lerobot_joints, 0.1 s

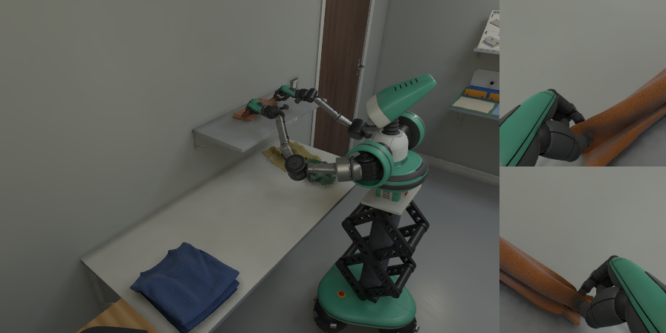R joints 70 17 -31 79 10 -51 28, 758 -127 404, 72 7 -69, 69 6 73, 0, tips 16 43 123, 16 60 126, 7 45 62, -10 43 56, -22 42 51. L joints 82 28 -53 79 18 -48 46, 757 119 406, 72 -8 -69, -68 8 -73, 0, tips 18 -43 123, 17 -61 126, 7 -45 63, -10 -43 56, -22 -42 51. Torso joints 260. Base. Camera -398 1482 1170, 55 -65 -53, -77 -64 -2
{"right_j1.pos": 70.0, "right_j2.pos": 16.6, "right_j3.pos": -30.7, "right_j4.pos": 79.1, "right_j5.pos": 9.9, "right_j6.pos": -51.3, "right_j7.pos": 27.9, "right_grip.pos": 0, "right_thumb_x.pos": 16.1, "right_thumb_y.pos": 42.6, "right_thumb_z.pos": 122.6, "right_index_x.pos": 15.5, "right_index_y.pos": 60.0, "right_index_z.pos": 125.6, "right_middle_x.pos": 6.5, "right_middle_y.pos": 45.1, "right_middle_z.pos": 62.4, "right_ring_x.pos": -10.1, "right_ring_y.pos": 42.6, "right_ring_z.pos": 55.6, "right_little_x.pos": -21.9, "right_little_y.pos": 42.0, "right_little_z.pos": 50.8, "left_j1.pos": 82.1, "left_j2.pos": 28.1, "left_j3.pos": -53.4, "left_j4.pos": 78.9, "left_j5.pos": 18.0, "left_j6.pos": -47.5, "left_j7.pos": 45.5, "left_grip.pos": 0, "left_thumb_x.pos": 18.0, "left_thumb_y.pos": -42.5, "left_thumb_z.pos": 122.7, "left_index_x.pos": 16.5, "left_index_y.pos": -60.6, "left_index_z.pos": 125.8, "left_middle_x.pos": 6.9, "left_middle_y.pos": -44.9, "left_middle_z.pos": 62.6, "left_ring_x.pos": -10.1, "left_ring_y.pos": -42.9, "left_ring_z.pos": 55.6, "left_little_x.pos": -22.0, "left_little_y.pos": -41.8, "left_little_z.pos": 50.7, "t1.pos": 260.3, "forward.pos": 0.0, "left.pos": 0.0, "turn_left.pos": 0.0}

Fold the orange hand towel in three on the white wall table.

{"right_j1.pos": 72.2, "right_j2.pos": 15.3, "right_j3.pos": -30.5, "right_j4.pos": 75.3, "right_j5.pos": 8.7, "right_j6.pos": -47.6, "right_j7.pos": 27.7, "right_grip.pos": 0, "right_thumb_x.pos": 18.2, "right_thumb_y.pos": 63.9, "right_thumb_z.pos": 111.4, "right_index_x.pos": 21.5, "right_index_y.pos": 31.7, "right_index_z.pos": 112.5, "right_middle_x.pos": 6.5, "right_middle_y.pos": 45.0, "right_middle_z.pos": 63.1, "right_ring_x.pos": -10.6, "right_ring_y.pos": 42.2, "right_ring_z.pos": 56.0, "right_little_x.pos": -21.5, "right_little_y.pos": 41.9, "right_little_z.pos": 51.1, "left_j1.pos": 82.9, "left_j2.pos": 26.4, "left_j3.pos": -52.7, "left_j4.pos": 75.6, "left_j5.pos": 15.3, "left_j6.pos": -44.0, "left_j7.pos": 46.0, "left_grip.pos": 0, "left_thumb_x.pos": 18.0, "left_thumb_y.pos": -64.4, "left_thumb_z.pos": 112.3, "left_index_x.pos": 20.6, "left_index_y.pos": -32.6, "left_index_z.pos": 112.6, "left_middle_x.pos": 6.8, "left_middle_y.pos": -44.6, "left_middle_z.pos": 63.2, "left_ring_x.pos": -10.6, "left_ring_y.pos": -42.5, "left_ring_z.pos": 56.0, "left_little_x.pos": -21.4, "left_little_y.pos": -41.5, "left_little_z.pos": 50.9, "t1.pos": 260.3, "forward.pos": 0.0, "left.pos": 0.0, "turn_left.pos": 0.0}
